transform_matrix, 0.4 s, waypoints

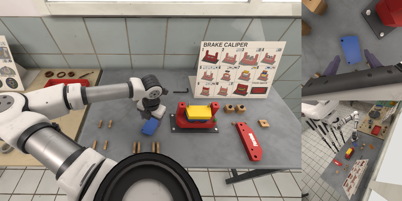R 557 -22 56, 0 -1 -100, -53 -85 0, 74. Base. Head -3 52. Camera 245 -4 604, 62 -3 -79, -5 -100 0
matrix: 0.848 -0.531 0.000 0.557 -0.531 -0.848 -0.005 -0.022 0.003 0.005 -1.000 0.056; gripper: 0.074
base: 0.000 0.000 0.000
head: -0.051 0.906

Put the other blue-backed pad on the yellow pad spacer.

matrix: 0.846 -0.534 0.002 0.556 -0.534 -0.846 -0.003 -0.021 0.003 0.001 -1.000 0.017
